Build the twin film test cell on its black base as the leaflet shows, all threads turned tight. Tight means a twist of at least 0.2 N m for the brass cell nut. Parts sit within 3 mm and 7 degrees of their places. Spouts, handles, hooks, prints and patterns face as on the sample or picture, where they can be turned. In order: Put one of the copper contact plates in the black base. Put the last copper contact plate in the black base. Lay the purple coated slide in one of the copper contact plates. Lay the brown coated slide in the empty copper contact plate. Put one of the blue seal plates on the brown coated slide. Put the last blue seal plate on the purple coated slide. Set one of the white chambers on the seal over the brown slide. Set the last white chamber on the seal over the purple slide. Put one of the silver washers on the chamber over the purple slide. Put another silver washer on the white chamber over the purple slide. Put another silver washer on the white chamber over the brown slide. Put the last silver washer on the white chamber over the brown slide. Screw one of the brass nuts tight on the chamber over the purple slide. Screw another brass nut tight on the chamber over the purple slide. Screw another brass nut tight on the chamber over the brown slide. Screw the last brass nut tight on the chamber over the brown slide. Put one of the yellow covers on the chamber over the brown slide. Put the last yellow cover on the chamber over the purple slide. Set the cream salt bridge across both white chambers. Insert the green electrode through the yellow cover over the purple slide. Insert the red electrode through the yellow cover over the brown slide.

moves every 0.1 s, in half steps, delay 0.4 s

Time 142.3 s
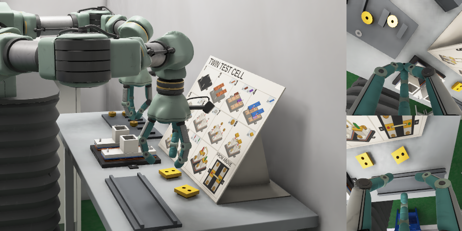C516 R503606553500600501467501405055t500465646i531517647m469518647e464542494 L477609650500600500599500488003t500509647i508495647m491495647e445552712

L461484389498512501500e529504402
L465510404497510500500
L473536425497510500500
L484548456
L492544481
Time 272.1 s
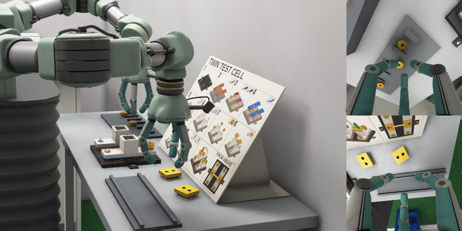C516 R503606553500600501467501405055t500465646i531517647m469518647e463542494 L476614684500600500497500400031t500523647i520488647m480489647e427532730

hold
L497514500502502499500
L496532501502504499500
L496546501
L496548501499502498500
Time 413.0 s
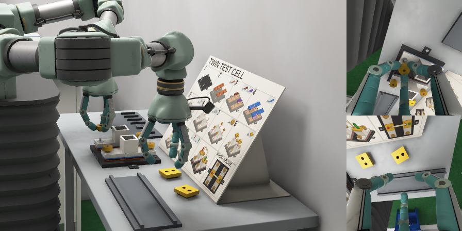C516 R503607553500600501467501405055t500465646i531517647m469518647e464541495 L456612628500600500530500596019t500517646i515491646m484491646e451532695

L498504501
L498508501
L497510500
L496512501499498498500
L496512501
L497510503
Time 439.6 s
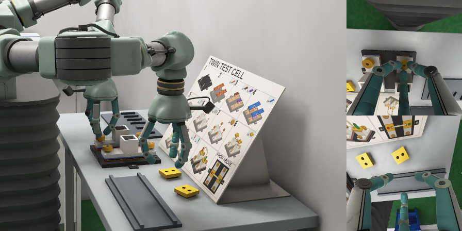C516 R503607553500600500467500405055t500465646i531517647m469518647e464541495 L456615628500600500417500556015t500515649i514492649m488491648e448517686

L498498501500362500500
L497498500500362500500
L496498501500362500500
L496498501500364500500
L497498503500364500500
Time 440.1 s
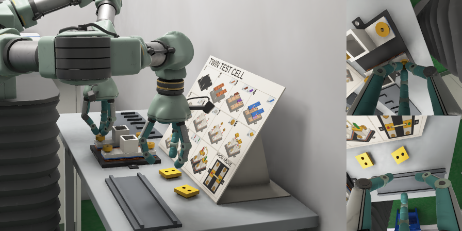C516 R503606553500600501467501405055t500465646i531517647m469518647e464541495 L457615628499600500411500454008t500512647i510494647m490494647e449518687

L497498503502364499500
L497498503502362499500e504514505
L497498500502362499500
L497498500499364498500
L496498501499364498500
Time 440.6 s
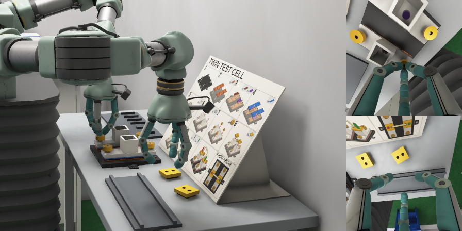C516 R503606553500600501467501405055t500465646i531517647m469518647e464541495 L456615628499600500501500400007t500512647i510494647m490494647e449522690

L497498503500364500500
L497498503500362500500
L498498501500362500500e504524507
L497498500500362500500
L497498500500364500500
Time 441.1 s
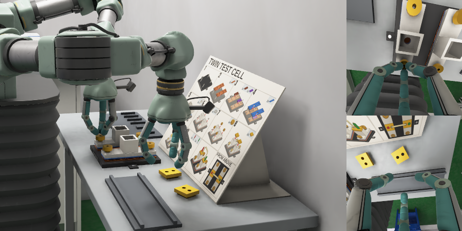C516 R503606553500600501467501405055t500465646i531517647m469518647e464541495 L456614628500600500590500456007t500512647i510494647m490494647e450526692

L497498500500364500500
L497498503500364500500
L497500503500370500500
L496508501500412500500
L497514500500466500500
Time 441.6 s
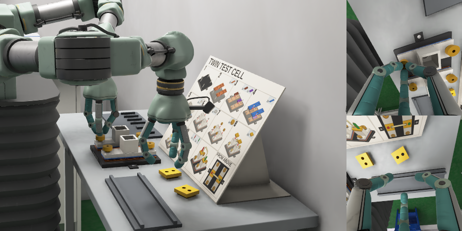C516 R503606553500600501467501405055t500465646i531517647m469518647e463541495 L456614628500600500580500560007t500512647i510494647m490494647e451532694

L497512500500538500500
L498510501500594500500e499476490
L497510503500628500500t500499499m500499500e498468488
L498510504500638500500m500498501
L497508503502640499500i502499501
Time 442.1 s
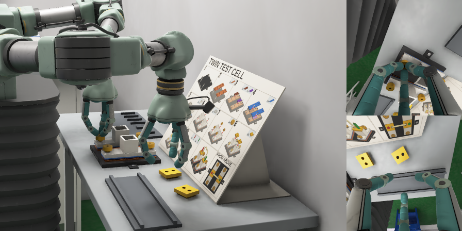C516 R503606553500600501467501405055t500465646i531517647m469518647e463541495 L456616628500600500529500596006t500512647i509495646m490495646e452539696

L497508503502640499500
L497508503500640500500i503499502m499498502
L497508503500640500500i504499502
L498508504500640500500m498497502
L498508504502640499500t500499500i505500503
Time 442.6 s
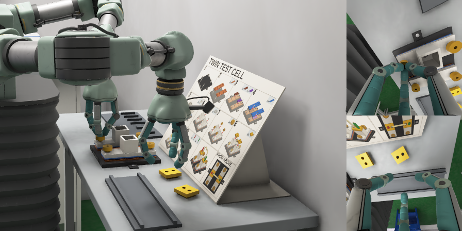C516 R503606553500600501467501405055t500465646i531517647m469518647e464541495 L456616628500600500594500533004t500512647i507495645m491496645e451532694

L498508504502640499500t500498500m497496503
L498508504500640500500t500499500i506500503
L500508503500640500500
L500510503500638500500i507500503m497495503
L500510503500640500500
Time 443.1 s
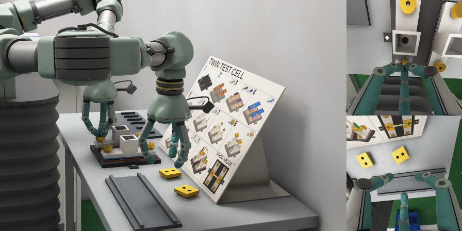C516 R503606553500600501467501405055t500465646i531517647m469518647e464541495 L456616628500600500572500431004t500511647i507494645m492496645e450526691

L500510503500640500500i508500503m496495503e500486484
L500510503500640500500m496494503
L498510501500640500500
L498510501500640500500t500499499i508499503
L498510501500640500500i509499504m496493504
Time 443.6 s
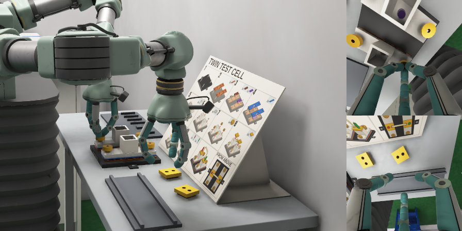C516 R503606553500600501467501405055t500465646i531517647m469518647e464541495 L456616628500600500471500404004t500511647i508495646m492496646e450522689

L498510501500640500500i509498504m495493504
L498510501498640501500
L500510500498640501500m495492504
L499510498498632501500
L497510500500592500500i509497504m494491504
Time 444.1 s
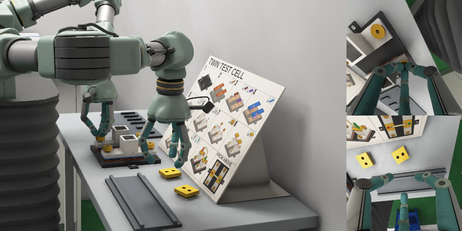C516 R503606553500600500467500405055t500465646i531517647m469518647e464541495 L456616628500600500402500482004t500511647i509496646m491496646e449518686

Lt500498499
L497510500500514500500m494490504
Li510496504
Li510496505m493490505
L497508500m493489505
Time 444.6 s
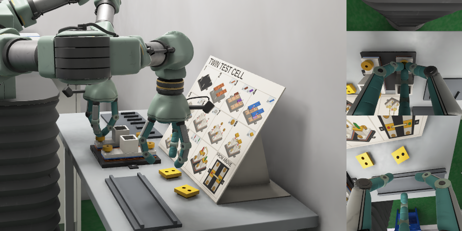C516 R503606553500600500467500405055t500465646i531517647m469518647e464541495 L456616628500600500426500568004t500512647i509496646m492496646e448516685

L497500500i510496505
L499492498500496500500
L499492498500458500500e499496496
L497496500500414500500t500501501i505497502m497498501e502500499
L497498503500386500500i495501498m499500500
L497498503500376500500i492502497m500501499
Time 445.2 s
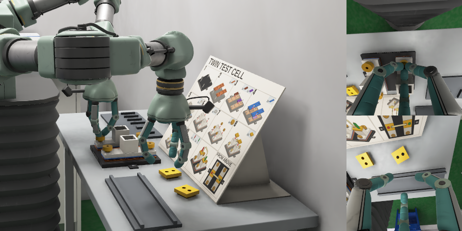C516 R503606553500600501467501405055t500465646i531517647m469518647e464541495 L456616628500600500428500569006t500510646i510495647m491494647e448516685

L497498503500376500500i493503497m502505498
L498498501500374500500i496502498m503506497
L497498500499374498500m503506498e502508506
L497498500499374498500
L497498503500376500500
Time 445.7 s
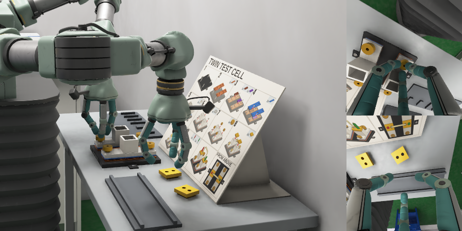C516 R503606553500600501467501405055t500465646i531517647m469518647e464541495 L456615628500600500401500513014t500511647i514493649m487488650e448516685

L497498503500376500500
L497498503500374500500
L498498501500374500500e502510506
L497498500500374500500
L497498500500376500500
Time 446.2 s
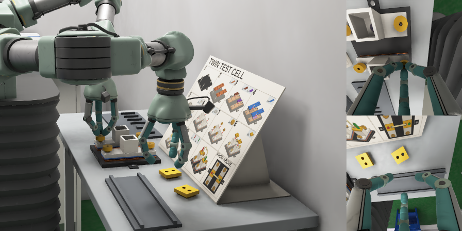C516 R503606553500600501467501405055t500465646i531517647m469518647e464541495 L456615628500600500444500417007t500511647i510494647m491494647e449518687

L496498501500376500500
L497500503500376500500
L497498503502374499500
L497498503502374499500
L497498500500374500500
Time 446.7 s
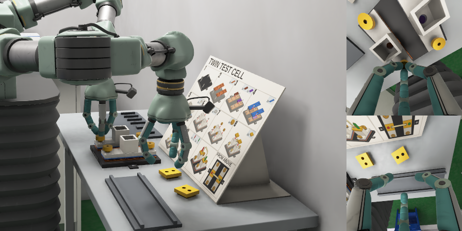C516 R503606553500600501467501405055t500465646i531517647m469518647e464541495 L457615628500600500531500405006t500511647i510494647m491494647e449520688

L497500500499382498500
L497508500500420500500e505518503
L497516503500470500500e505510496
L497516500500540500500e504502489
L497516503500596500500m499500500
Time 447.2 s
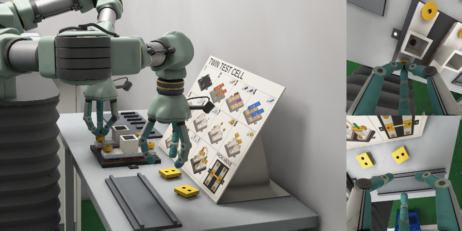C516 R503606553500600501467501405055t500465646i531517647m469518647e464541495 L456615628500600500597500476006t500511647i510494647m491494647e450524691

L498518501502628499500
L498518501500638500500
L498520501500642500500i503500502m497498502
L497522503500642500500
L496522501501642502500i505501503m497497503
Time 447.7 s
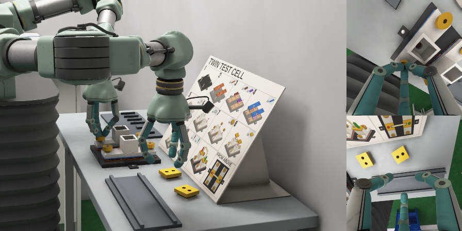C516 R503606553500600501467501405055t500465646i531517647m469518647e464541495 L456616628500600500599500484004t500512647i508495645m492496645e450525690

L496524501501642502500i506502503m497496503
L496524501501642502500i507502504m497495504
L494524502501642502500i508502504m497494504e504498483
L495524504501642502500i509503504e504500483
L497524503501634502500i511505504m497492504e505502485
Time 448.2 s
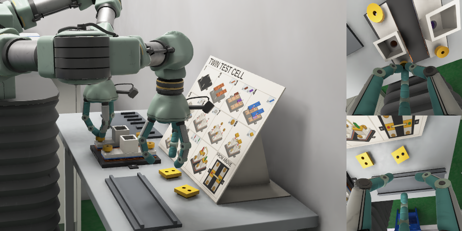C516 R503606553500600501467501405055t500465646i531517647m469518647e464541495 L457616628501600500520500402004t500511646i505491645m491497645e449520687

L498524504500594503500i512504505m497491505e507508489
L498524504500548503500i513504505m496490505e508512494
L497524505501518502500i514504505m496489505e509516495
L497524505i515504505m496488505
Li515503505m495487505
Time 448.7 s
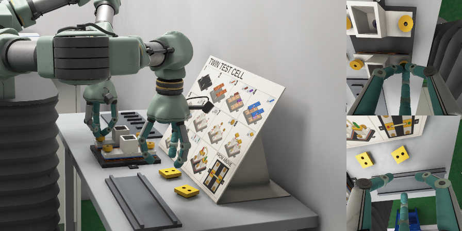C516 R503606553500600501467501405055t500465646i531517647m469518647e464541495 L456616628501600500429500429003t500510646i504491645m491499645e449517685

Li516503506m495486506
Lm495485506
Li517502506m495484506
Li518502506m494483506
L498522504m494482506
L498512504i519502506m493481506
L498500504t500504501i523499506m489478506
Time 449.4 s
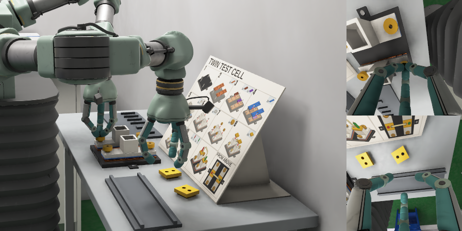C516 R503606553500600501467501405055t500465646i531517647m469518647e464541495 L456616628500600500416500445002t500511647i507495645m492499645e449517685

L498496501t500514500i532494504m480473504
L498496501i530491502m478478502
Lt500508500i503492498m490499499
Lt500502500i489496497m501511497
L494496502499500498500i484498497m506514497
Lm505510498
L498498501500498500500
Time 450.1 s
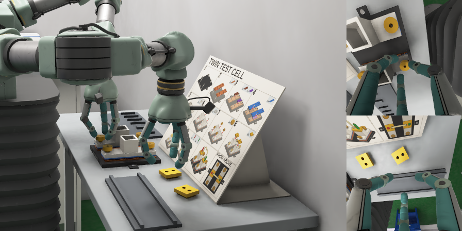C516 R503607553500600500467500405055t500465646i531517647m469518647e464541495 L457616628499600500416500446044t500522647i534492650m477475650e448516685

hold
L497506500
L497514500m501500500
L496518501
L497518503
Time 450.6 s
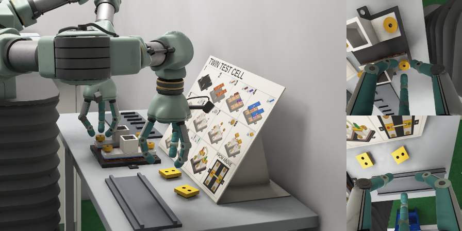C516 R503606553500600501467501405055t500465646i531517647m469518647e464541495 L456615628500600500416500446033t500524647i521488647m479488647e448516685

L497512503
hold
hold
L497498500
hold
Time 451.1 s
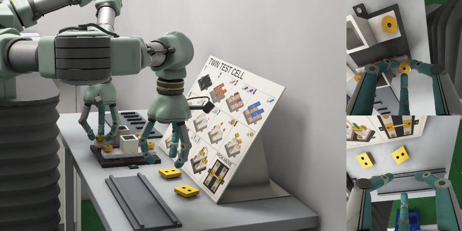C516 R503606553500600501467501405055t500465646i531517647m469518647e464541495 L456618628499600500416500445032t500524647i521488647m480488647e449518684

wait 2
Lt500494500i496502500m505503500
hold
L497498503500502500500t500494500i496502500m505503500
Lt500498499i496502500m505503499
L498498501499504498500t500499499i496502500m501501499
L498498501499504498500i498501500
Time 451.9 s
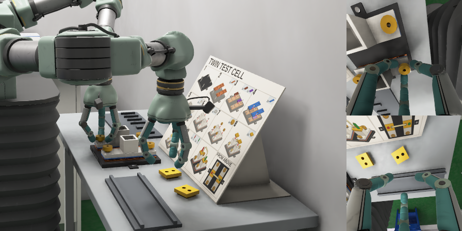C516 R503606553500600501467501405055t500465646i531517647m469518647e464541495 L456619628500600500416500445027t500521647i519489647m482489647e450519684

L498498501500510500500t500488495i489507494m514508493
L498498501500514500500t500478490i479513486m525514485
L498496501500518500500t500478489i478513485m525514484
L498496501500518500500t500478489i478513485m526514483
L498496501500518500500t500477487i475515482m529515480
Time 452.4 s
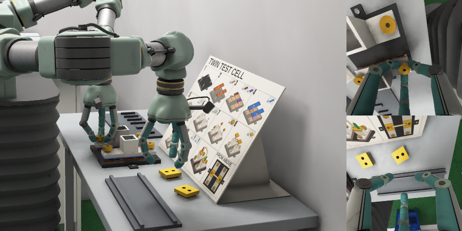C516 R503606553500600501467501405055t500465646i531517647m469518647e464541495 L456619628500600500414500448021t500519647i516491647m484491647e449518684

L498496501500518500500t500474485i473517479m532516477
L498496501499516498500t500473484i472518478m533516476
L498496501499514498500i472519478
L498496501499510498500
L500496500500510500500
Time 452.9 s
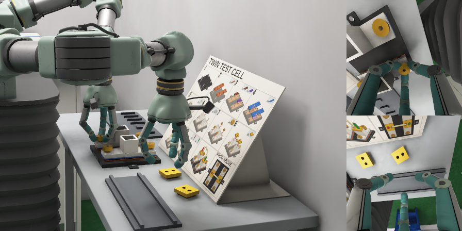C516 R503606553500600501467501405055t500465646i531517647m469518647e464541495 L456619628499600500409499460018t500517647i514490646m484493646e450518684

L499496498502510499500i472520477m533513476
L499496498502510499500
L498496501499510498500
L500496500499510498500i473522478m534512477
L500496500500510500500
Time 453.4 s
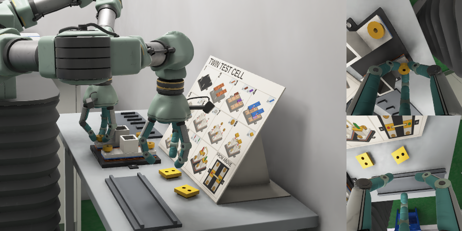C516 R503606553500600501467501405055t500465646i531517647m469518647e464541495 L456620628499600500405499470018t500517646i514490646m485495646e449518684

L499496498500510500500
L499496498500508500500i474523477m534510477
L499496498499510498500
L499496498499510498500i474524477m535509477
L499496498499510498500
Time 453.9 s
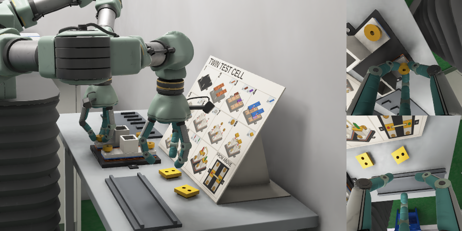C516 R503606553500600501467501405055t500465646i531517647m469518647e464541495 L456620628499600500403499476017t500517646i513489646m485495646e449518684

L499496498500510500500
L499496498500510500500i475525477m536507477
L499496498500508500500
L499496498499506498500
L499496498499506498500t499475485i475527477m536506477
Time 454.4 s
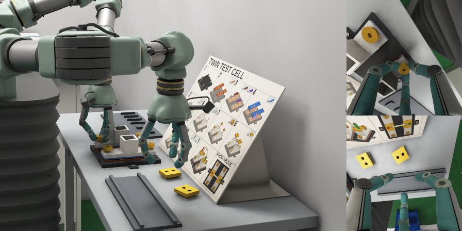C516 R503606553500600500467500405055t500465646i531517647m469518647e464541495 L456620628499600500401499483017t500517646i513489646m485495646e449518684

hold
hold
L499496498500504500500t499475485i476528476m536505477
hold
hold
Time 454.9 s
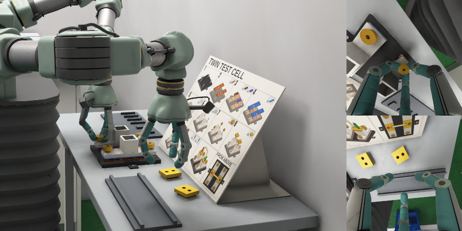C516 R503606553500600501467501405055t500465646i531517647m469518647e464541495 L456620628499600500401499488017t500517646i514489646m485495646e449518684

Lt499474485m536504477
hold
hold
L497498500500500500500
hold
